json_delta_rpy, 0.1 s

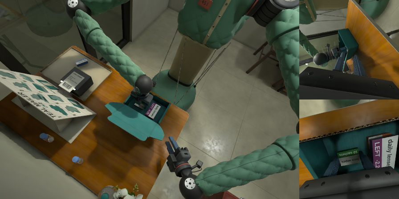R 625 -87 770, 0 0 -100, -2 100 0, 58. L 752 149 860, -63 -64 -43, 57 0 -82, 26. Base. Camera 966 65 1565, -44 -14 -89, -51 85 12

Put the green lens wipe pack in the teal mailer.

{"right": {"grip": 0.66}}
